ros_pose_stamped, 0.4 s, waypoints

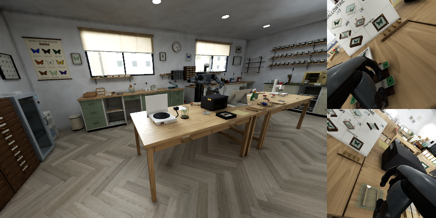R 507 -293 949, 0 -1 -100, 96 -29 1, 18, tips 17 23 107, 26 70 109, 6 44 75, -13 40 67. L 545 -30 761, 1 0 -100, -100 -5 -1, 7, tips 17 -29 107, 25 -62 108, 6 -44 70, -13 -40 61. Base. Camera 2182 -1974 1309, -88 36 -30, 39 92 -4
right_pose: {position: {x: 0.5066, y: -0.2925, z: 0.9493}, orientation: {x: 0.803, y: 0.596, z: -0.003, w: 0.007}}
right_gripper: {position: 0.0177}
right_thumb: {thumb_x: 0.0174, thumb_y: 0.0228, thumb_z: 0.1071}
right_index: {index_x: 0.0261, index_y: 0.0701, index_z: 0.1091}
right_middle: {middle_x: 0.0056, middle_y: 0.0438, middle_z: 0.0747}
right_ring: {ring_x: -0.0131, ring_y: 0.0402, ring_z: 0.0666}
left_pose: {position: {x: 0.5454, y: -0.0298, z: 0.7611}, orientation: {x: -0.725, y: 0.689, z: -0.004, w: 0.002}}
left_gripper: {position: 0.0073}
left_thumb: {thumb_x: 0.0173, thumb_y: -0.0291, thumb_z: 0.1068}
left_index: {index_x: 0.0253, index_y: -0.0617, index_z: 0.1083}
left_middle: {middle_x: 0.0056, middle_y: -0.0439, middle_z: 0.0699}
left_ring: {ring_x: -0.0132, ring_y: -0.0403, ring_z: 0.0615}
base: {forward: 0.0000, left: 0.0000, turn_left: 0.000}

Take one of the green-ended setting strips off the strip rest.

right_pose: {position: {x: 0.5076, y: -0.2925, z: 0.9488}, orientation: {x: 0.803, y: 0.596, z: -0.003, w: 0.006}}
right_gripper: {position: 0.0178}
right_thumb: {thumb_x: 0.0173, thumb_y: 0.0221, thumb_z: 0.1073}
right_index: {index_x: 0.0260, index_y: 0.0697, index_z: 0.1083}
right_middle: {middle_x: 0.0056, middle_y: 0.0433, middle_z: 0.0748}
right_ring: {ring_x: -0.0131, ring_y: 0.0397, ring_z: 0.0667}
left_pose: {position: {x: 0.5444, y: -0.0278, z: 0.7620}, orientation: {x: -0.725, y: 0.689, z: 0.000, w: 0.002}}
left_gripper: {position: 0.0000}
left_thumb: {thumb_x: 0.0174, thumb_y: -0.0318, thumb_z: 0.1067}
left_index: {index_x: 0.0253, index_y: -0.0583, index_z: 0.1071}
left_middle: {middle_x: 0.0056, middle_y: -0.0440, middle_z: 0.0664}
left_ring: {ring_x: -0.0132, ring_y: -0.0413, ring_z: 0.0590}
